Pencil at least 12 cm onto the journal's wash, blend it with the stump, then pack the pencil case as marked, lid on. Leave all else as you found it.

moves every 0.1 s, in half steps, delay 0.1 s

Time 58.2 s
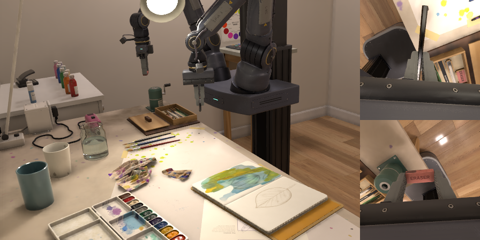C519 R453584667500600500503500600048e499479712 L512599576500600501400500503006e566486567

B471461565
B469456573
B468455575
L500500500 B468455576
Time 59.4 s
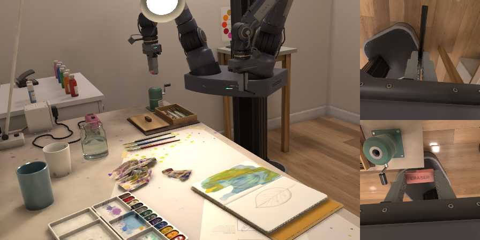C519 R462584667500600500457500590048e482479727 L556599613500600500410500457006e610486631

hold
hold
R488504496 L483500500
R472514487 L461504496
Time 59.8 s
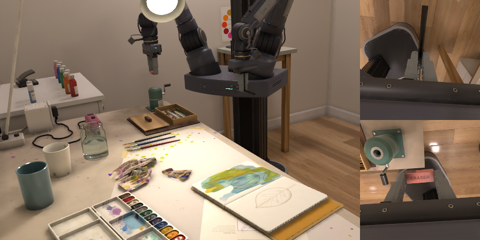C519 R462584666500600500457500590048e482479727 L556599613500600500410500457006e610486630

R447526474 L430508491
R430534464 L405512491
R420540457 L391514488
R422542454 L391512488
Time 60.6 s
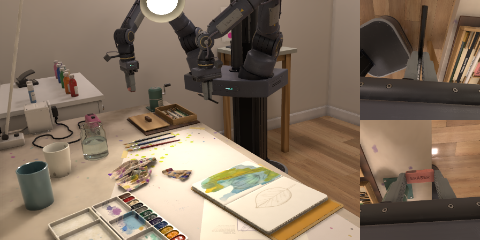C519 R435599648501600500457500590048e468491704 L517604608500600500410500457006e583499612

R457528450 L391512488
R472518467 L398510488
R487508483 L418508490
R499502494499500502500 L445506495
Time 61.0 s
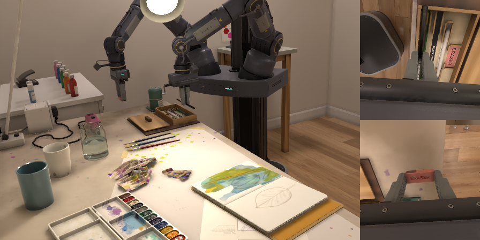C519 R427605638501600500457500590048e462501693 L494606605500600500410500457006e565509609

L475502497
hold
hold
hold
L502498501
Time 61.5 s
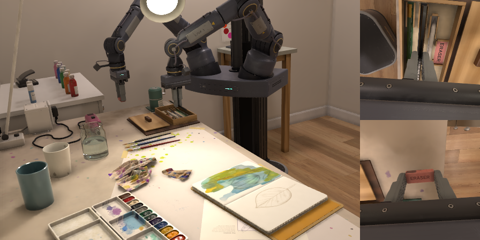C519 R427605638500600500457500590048e462501693 L489607604500600500410500457006e559512609

hold
R503496500
hold
R503498500
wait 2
L502506501
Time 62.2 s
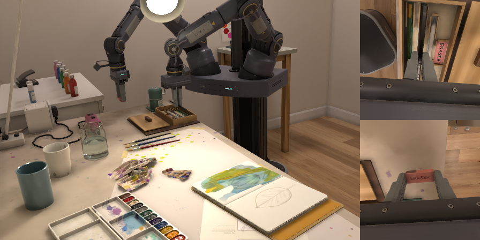C519 R427605638500600500457500590048e462501692 L489607604500600500410500457006e559512609

L502516501
L503528500
L503534500
L503534500
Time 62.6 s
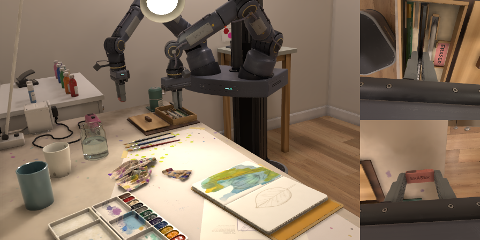C519 R427605638500600500457500590048e462501692 L489610604500600500410500457006e558514609

L500526500498500499500
L502516501
L502508501500500500510
L503502500500500500506
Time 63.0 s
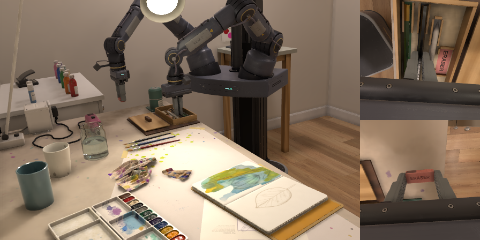C519 R427605638500600500457500590048e462501692 L489616604500600500410500457006e556517608

hold
hold
hold
hold
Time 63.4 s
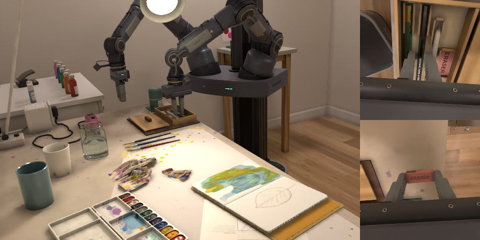C519 R427605638500600500457500590048e462501693 L489617604501600500410500457012e555517608

hold
hold
hold
hold
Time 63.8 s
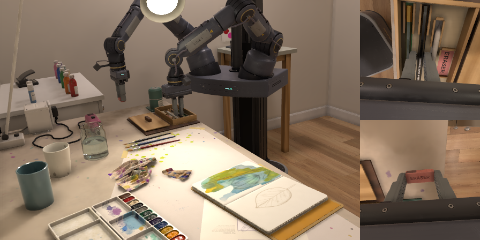C519 R427605638500600500457500590048e462501692 L489617604501600500410500457012e556517608

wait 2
R514498491 L502488501
R531498481 L503476500
R557498462 L506458499
R573498449 L513448495502500501515
R585500440 L532448479
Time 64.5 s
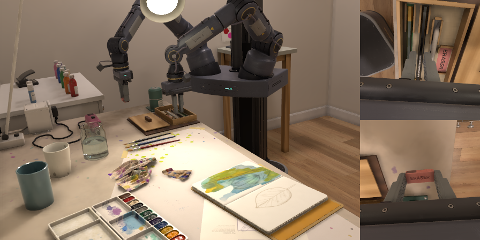C519 R433605634500600500457500590048e465501690 L489612604501600500410500457012e557515609

R588500440 L553460464
R589500438 L568470453e565482485
R589500438 L577476447
R588500440 L581478445
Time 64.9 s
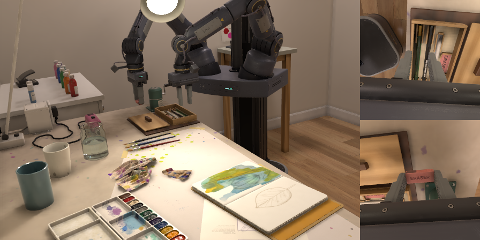C519 R450605621500600500457500590048e473501682 L498604597500600500410500457027e568509607

R586500441 L575478450
R586502441 L558484460
R580504444 L537490475
R564504455 L518494488
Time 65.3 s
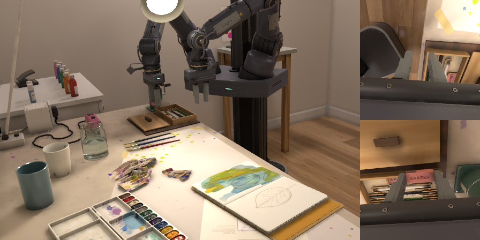C519 R468606608500600500457500590048e482504673 L513600587500600500410500457027e581505606

R541504473
R521502488
hold
hold
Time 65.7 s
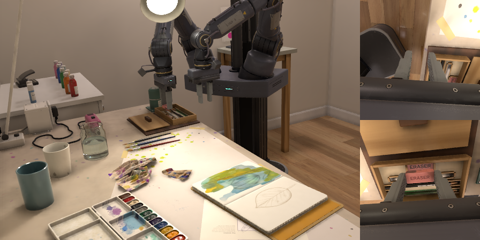C519 R478607601500600500457500590048e487507668 L516599585500600500410500457027e582505606

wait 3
R498498503 L499498504
hold
R498498503
hold
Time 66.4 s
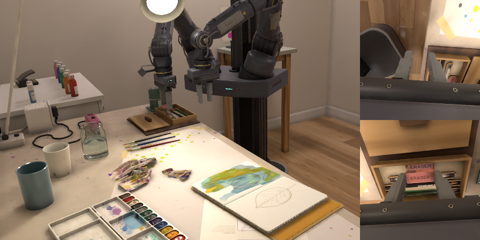C519 R478607601500600500457500590048e487507668 L516599585500600500410500457027e582505606

hold
R500506503
R500514503
R500526503
R499532502
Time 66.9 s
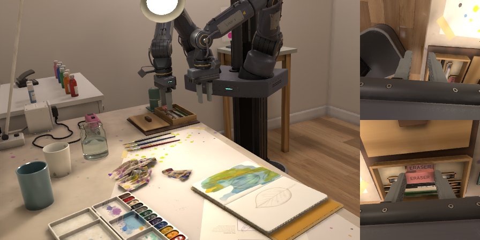C519 R478608601500600500457500590048e487507668 L516599585500600500410500457027e582505606

R499530502500502500500
R499522502
R500514503
R500510503500500500510
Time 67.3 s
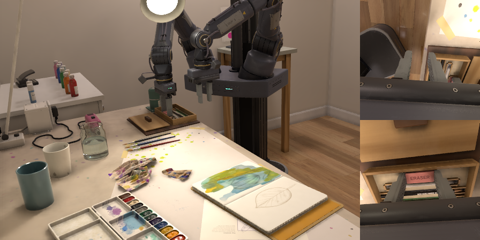C519 R477614601500600500458500591048e486510665 L515599585500600500410500457027e582505606

R500502503500500500509
hold
hold
hold
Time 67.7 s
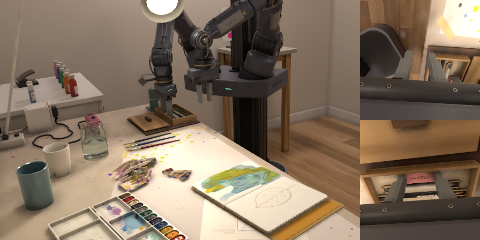C519 R477615602500600500458500591048e486511665 L516599585500600500410500457027e582505606

hold
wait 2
R502488501 L510498493
R500474500 L523498485
R496462499500510500500 L547498469
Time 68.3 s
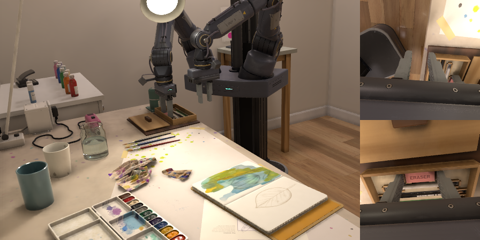C519 R477615602500600500458500591057e486510665 L516599585500600500409500457027e583505606

R491460499500522500479 L564500459
R483470493500540500500 L572500451
R478486489500552500500 L568498453
R474498489500562500500 L554498462
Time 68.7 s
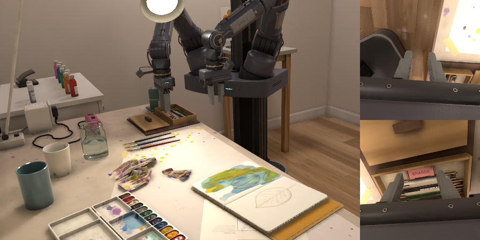C519 R476608601500600500472500596057e487508667 L528599577500600500410500457027e590504606

R474498489500564500500 L536498477
R474498489500564500500 L517498490
R472498487500564500500
R472500487500564500500
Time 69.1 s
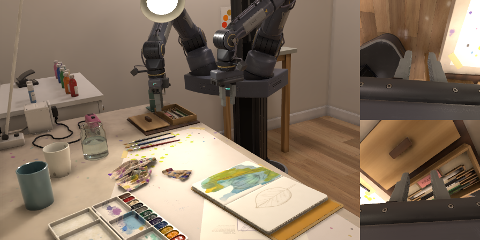C519 R470607598500600500517500599036e488511664 L536599571500600500410500457027e596504606

R472498487499564502500
R474498489499562502500
R475498487500562500500
R474500489500562500500
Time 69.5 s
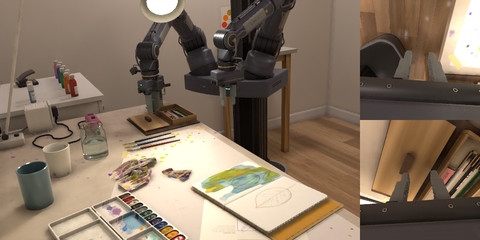C519 R465607595500600500559500581036e489514661 L536599570500600500410500457027e596504606

R474498489499560502500
R481498492497548500500
R486498495498532499500
R493500500500516500500
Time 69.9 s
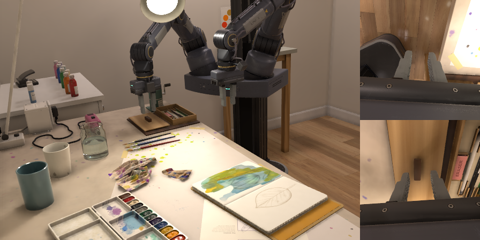C519 R460607592500600500586500551036e489519659 L536599570500600500410500457027e596504606

hold
hold
hold
R499508502
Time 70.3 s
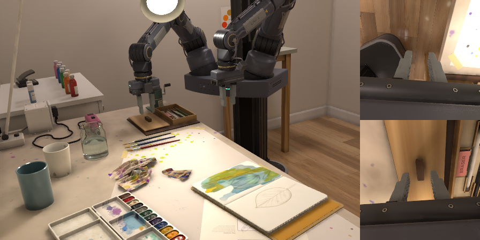C519 R459607591500600500590500544036e489520658 L536599570500600500410500457027e596504606

R499518502
R500532503
R500536503
R500528503
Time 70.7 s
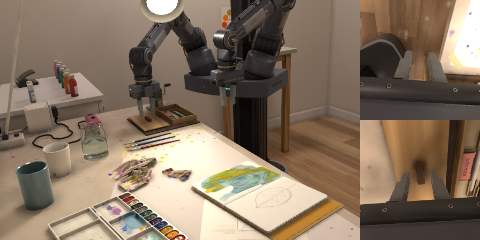C519 R459612591500600500590500545036e489521657 L536599570500600500410500457027e596504606

R500516503
R500506503
hold
hold
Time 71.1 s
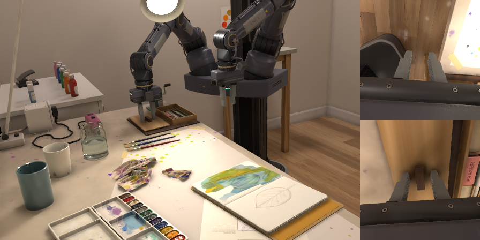C519 R459616592500600500590500545036e488523657 L536599570500600500410500457027e596504606

R500498503500500500464
hold
hold
hold
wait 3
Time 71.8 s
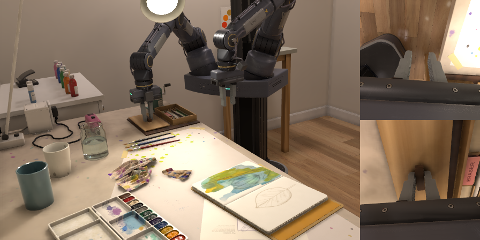C519 R459616592500600500590500545014e488523657 L536599570500600500410500457027e596504606

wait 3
R500486500
R502472501
R510456507
R524452518
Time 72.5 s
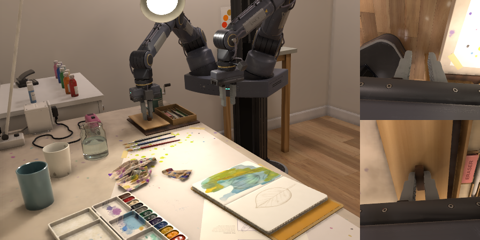C519 R459613591500600500590500545013e489522657 L536599570500600500410500457027e596504606

R549462528500502500500e521448522
R569482537
R579494544
R579496544500502500500
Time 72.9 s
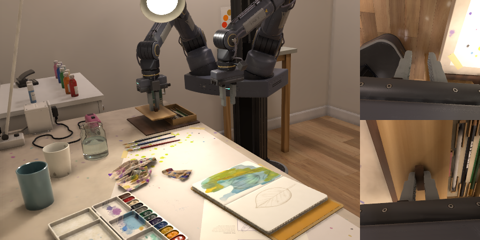C519 R468607596500600500590500544013e493512662 L536599570500600500410500457027e596504606

R572500540
R560506533
R535512523
R515516511
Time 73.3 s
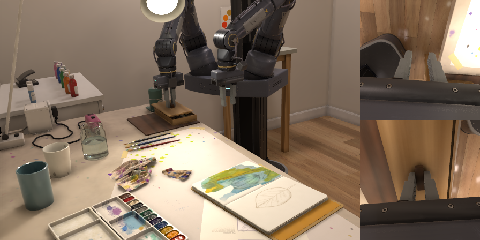C519 R483607604499600500590501543013e502504666 L536599570500600500410500457027e595504606

R504514505
R500508503
hold
hold
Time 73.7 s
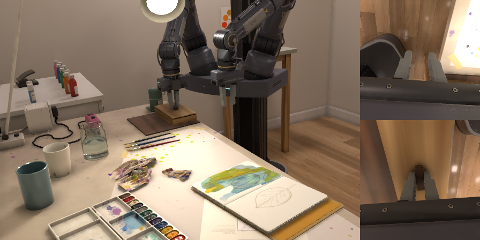C519 R485610605500600500590500543013e503504666 L536599570500600500410500457027e595504606

R499498502
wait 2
R499504502
R499510502
R500512503
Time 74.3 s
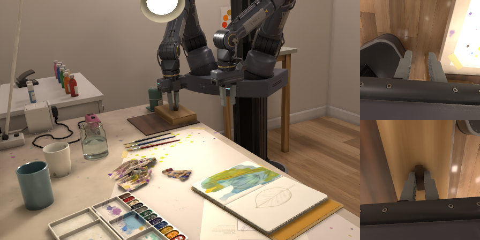C519 R485611605500600500590500543013e503504665 L536599570500600500410500457027e595504606

R500518503
R500524503
R499528502
L499500502
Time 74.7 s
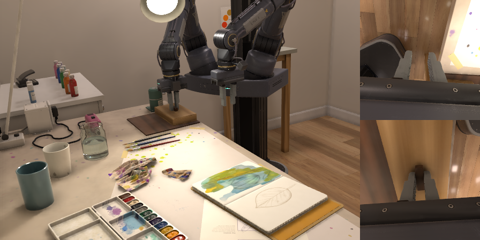C519 R485611605500600500590500543013e503505665 L536599571500600500410500457027e595504606

hold
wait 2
R499508502
R500514503
R500508503
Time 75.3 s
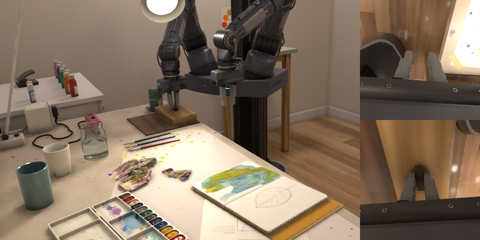C519 R485611605500600500590500543014e503505665 L536599571500600500410500457027e595504606

R500498503
R500494503
R500490503
hold
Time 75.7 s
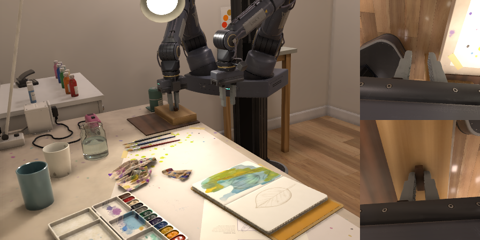C519 R485611605500600500590500543013e503505665 L536599570500600500410500457027e595504606

hold
R499496502
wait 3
R500498503
R500500503
R500502503
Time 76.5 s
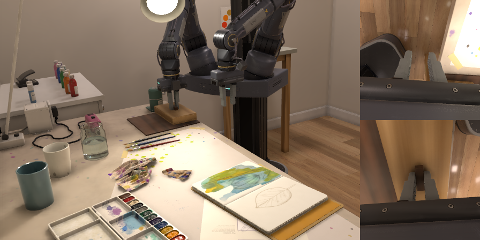C519 R485610605500600500590500543013e503504665 L536599570500600500410500457027e595504606

R499502502500500500527
R499502502
hold
R500498503
